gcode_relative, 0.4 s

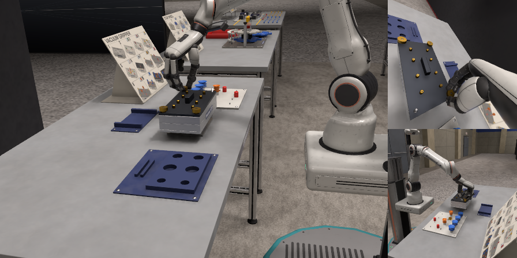R 615 -100 105, -1 1 -100, 76 65 0, 14, tips 17 47 176, 34 81 177, 10 85 178, -14 57 90, -30 56 81. Base. Camera 252 1203 468, 23 -90 -37, -97 -23 -4

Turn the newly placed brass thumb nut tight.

G91 G1 X-0.3 Y1.1 Z0.3 A0.0 B0.0 C-23.8 S0.2
M100 (thumb) 1.6 0.2 0.7
M100 (index) -0.2 -1.0 -0.2
M100 (middle) -0.1 -1.5 -0.5
M100 (ring) 0.2 1.1 -5.3
M100 (little) -0.6 1.4 -4.3
